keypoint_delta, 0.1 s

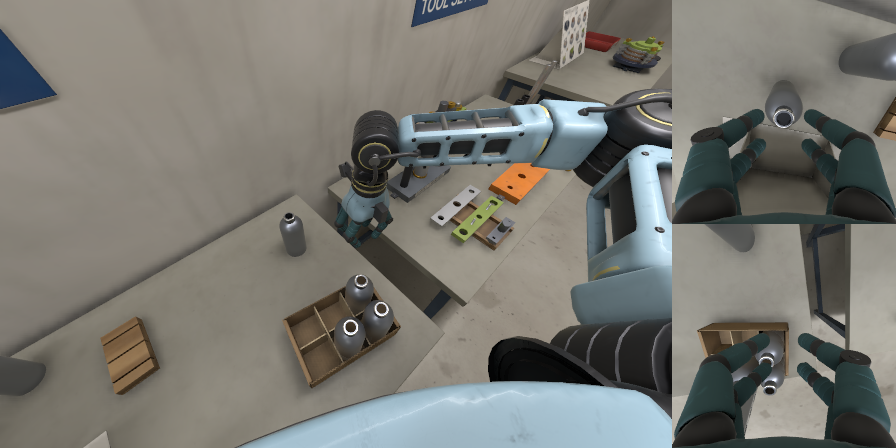R 56 431 314, -1 100 1, 87 0 49, 28, tips 19 -22 131, 19 22 131, -19 23 131, -19 -22 131. L -746 475 -109, 0 100 0, 60 0 80, 41, tips 19 29 131, 19 -28 131, -19 -29 131, -19 28 131. Base. Camera 674, 0 79 61, 100 0 0

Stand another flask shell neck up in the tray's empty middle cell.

R500500500496500498504500502t500499500i500500500m500500500r500500500 L501504500498500496503500503t500498500i500502500m500501500r500498500 B500500500
